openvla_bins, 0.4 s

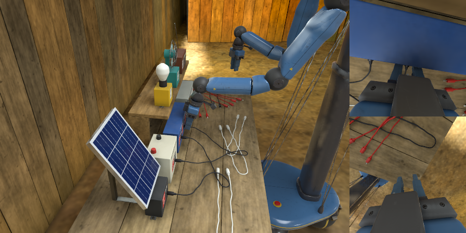R 380 -309 1733, -5 87 49, -41 -47 79, 28. L 65 41 1331, -24 81 53, 17 -51 85, 28. Base. Camera 769, -1 -86 -51

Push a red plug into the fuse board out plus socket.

127 148 107 123 52 90 75 144 101 110 129 127 130 77 128 128 128
